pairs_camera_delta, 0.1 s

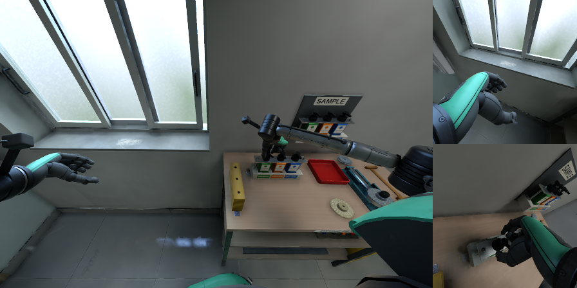R 229 41 644, -1 76 65, 72 -44 53, 40, tips 15 20 124, 24 75 125, 6 75 125, -10 40 65, -22 39 59. L -375 82 428, 41 38 83, 66 50 -56, 64, tips 15 -7 124, 21 -86 125, 4 -86 126, -12 -87 121, -28 -89 109. Base. Camera 600, 1 -76 -65

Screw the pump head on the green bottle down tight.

R: position x=+1 y=+14 z=+11 rotation rx=+0.0 ry=-0.5 rz=-0.4 grip=-7 thumb thumb_x=+0 thumb_y=+7 thumb_z=-1 index index_x=+0 index_y=-5 index_z=-1 middle middle_x=+0 middle_y=-4 middle_z=-1 ring ring_x=+0 ring_y=+0 ring_z=-1 little little_x=+0 little_y=+0 little_z=-1 | L: position x=+0 y=+0 z=+0 grip=+1 thumb thumb_x=+0 thumb_y=+0 thumb_z=+0 index index_x=+0 index_y=+0 index_z=+0 middle middle_x=+0 middle_y=+0 middle_z=+0 ring ring_x=+0 ring_y=+1 ring_z=+0 little little_x=+0 little_y=+0 little_z=+0 | base forward=+0 left=+0 turn_left=+0.0
